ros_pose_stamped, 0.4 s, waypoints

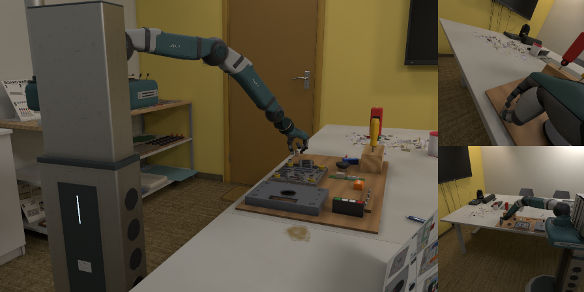R 656 -466 33, 34 11 -93, 43 -90 5, 12, tips 15 27 124, 15 66 125, 7 43 74. Base. Camera -902 -705 416, 91 35 -22, 36 -93 -1
pose: {position: {x: 0.6562, y: -0.4661, z: 0.0326}, orientation: {x: -0.958, y: -0.222, z: -0.183, w: 0.017}}
gripper: {position: 0.0124}
thumb: {thumb_x: 0.0147, thumb_y: 0.0273, thumb_z: 0.1243}
index: {index_x: 0.0154, index_y: 0.0660, index_z: 0.1254}
middle: {middle_x: 0.0066, middle_y: 0.0434, middle_z: 0.0740}
base: {forward: 0.0000, left: 0.0000, turn_left: 0.000}

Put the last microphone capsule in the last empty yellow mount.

pose: {position: {x: 0.6559, y: -0.4664, z: 0.0327}, orientation: {x: -0.959, y: -0.215, z: -0.183, w: 0.014}}
gripper: {position: 0.0047}
thumb: {thumb_x: 0.0147, thumb_y: 0.0333, thumb_z: 0.1243}
index: {index_x: 0.0154, index_y: 0.0610, index_z: 0.1254}
middle: {middle_x: 0.0066, middle_y: 0.0433, middle_z: 0.0740}
